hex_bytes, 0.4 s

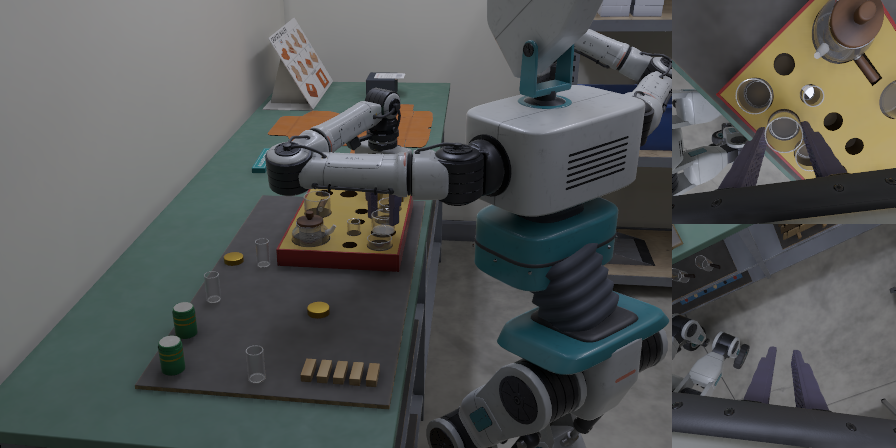R 511 619 1961, 0 100 0, 66 0 75, 24. L 82 712 1606, 0 100 0, -73 0 69, 52. Base. Camera 802, -1 41 91, 100 3 0

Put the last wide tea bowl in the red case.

800800800800800800D0F8017FB8FB8008008009F5800800800
